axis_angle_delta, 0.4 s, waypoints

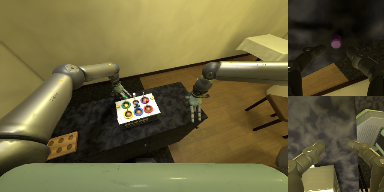R 481 -304 1038, 0 -2 -100, -98 -20 0, 34, tips 0 -27 145, 23 101 130, 0 25 147, -23 101 131. L 668 217 931, -1 0 -100, 33 94 0, 31, tips 0 25 145, 23 -102 129, 0 -23 146, -23 -101 131. Base. Head 0 52. Camera 132 -1 1612, 62 0 -79, 0 -100 0

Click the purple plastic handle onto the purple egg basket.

right position: 0.0 0.0 0.0; gripper: 3.5; thumb: 0.0 0.0 0.0; index: 0.0 0.2 -0.1; ring: 0.0 0.2 -0.2
left position: 0.1 0.0 -2.4; rotation: -0.04 -0.83 -0.55 0.1; gripper: 1.7; thumb: 0.0 -0.8 0.0; index: 0.0 0.0 -0.1; middle: 0.0 0.7 0.0; ring: 0.0 -0.2 -0.2
base: 0.0 0.0 0.0
head: -0.1 0.0
